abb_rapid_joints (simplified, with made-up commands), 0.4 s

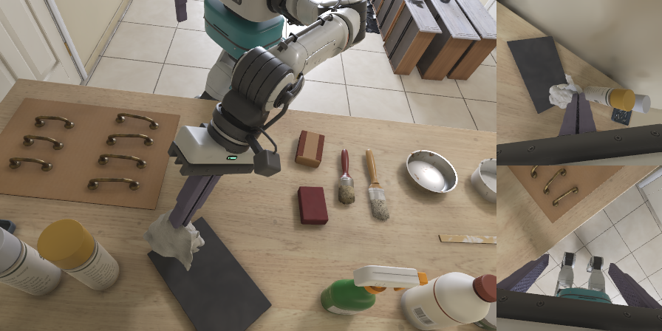R joints 136 -2 -97 70 -43 97 -107, 366 70 250, 0 0 -100, 0 -100 0, 128. L joints -51 130 47 45 122 -67 -112, 649 547 200, 56 -1 -83, 82 -16 55, 2. Torso joints 229. Camera 728 748 666, -41 -37 -83, -75 65 8
T_ROB_R: MoveAbsJ [136.2,-2.4,-97.4,70.4,-43.4,97.5,-107.2], v10, fine, tool0;
T_ROB_R: g_MoveTo 128.0;
T_ROB_L: MoveAbsJ [-50.7,129.9,47.3,45.2,122.2,-66.6,-112.5], v10, fine, tool0;
T_ROB_L: g_MoveTo 2.2;
Set_torso [229.4];

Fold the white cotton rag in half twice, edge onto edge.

T_ROB_R: MoveAbsJ [136.3,-2.3,-97.4,70.4,-43.4,97.4,-107.2], v10, fine, tool0;
T_ROB_L: MoveAbsJ [-35.5,125.3,43.4,64.9,116.2,-78.5,-107.3], v300, fine, tool0;
T_ROB_L: g_MoveTo 3.3;
